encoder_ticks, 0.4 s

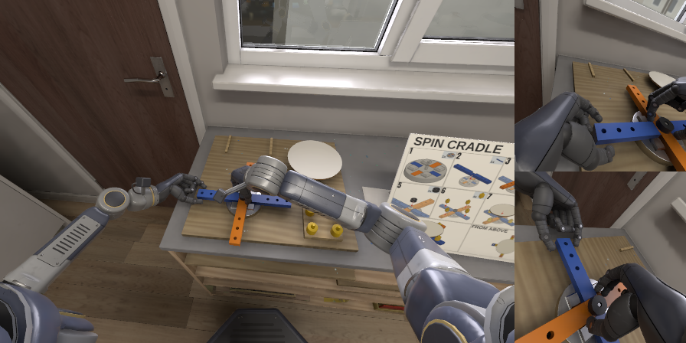R joints 17 53 -77 98 29 -78 42, 470 47 67, 0 -1 -100, 88 48 0, 41, tips 15 19 124, 23 75 126, 6 75 126, -10 40 65, -22 40 58. L joints 83 55 -102 92 107 -36 2, 485 186 51, -2 -80 -60, -100 3 0, 27, tips 15 -18 124, 15 -76 126, 6 -44 73, -10 -41 64, -22 -40 58. Torso joints 607. Base. Head 0 50. Camera 111 2 604, 65 0 -76, 0 -100 0
2239,2652,1176,3167,2375,1158,2527,41,15,19,124,23,75,126,6,75,126,-10,40,65,-22,40,58,2991,2678,884,3096,3264,1637,2074,27,15,-18,124,15,-76,126,6,-44,73,-10,-41,64,-22,-40,58,607,0,0,2048,2050,2612

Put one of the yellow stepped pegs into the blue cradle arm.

2240,2651,1175,3171,2373,1155,2529,41,15,19,124,24,75,126,6,76,125,-10,40,66,-21,39,60,2991,2678,884,3096,3264,1637,2074,27,15,-18,124,15,-77,125,6,-44,74,-10,-40,66,-21,-40,59,607,0,0,2048,2050,2612
